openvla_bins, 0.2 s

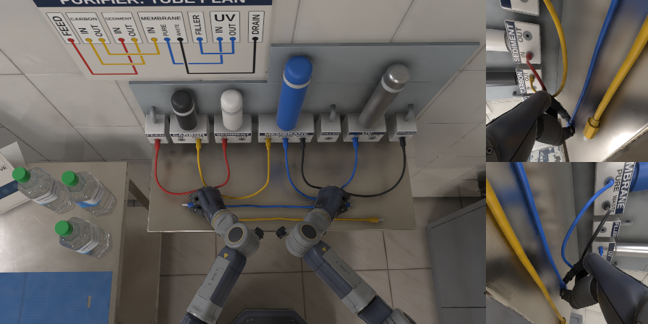R 283 120 1224, 72 19 67, 0 -96 28, 1, tips 13 36 124, 16 58 126, 6 45 63, -10 42 57, -22 42 51. L -138 121 1224, -72 18 67, -1 96 -28, 1, tips 14 -36 125, 16 -59 126, 6 -45 63, -10 -43 56, -22 -42 51. Base. Camera 1212, 0 -32 -95

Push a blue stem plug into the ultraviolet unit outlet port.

128 128 128 128 128 128 0 126 110 134 125 146 135 128 127 134 128 127 131 128 127 130 128 128 128 128 128 128 0 127 132 130 127 124 131 128 128 128 128 128 128 128 128 128 128 128 128
